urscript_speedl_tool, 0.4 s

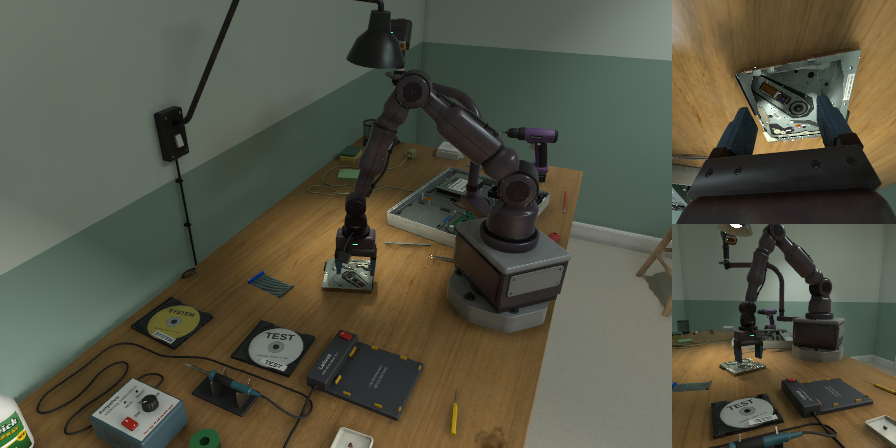R 39 748 1062, 1 100 0, -99 1 12, 74. Camera 1543, -1 50 86, 100 2 0

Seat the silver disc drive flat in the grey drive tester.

speedl(in_tool([0.007, 0.021, -0.002, 0.00, 0.00, 0.00]), a=5)
rq_move(54)
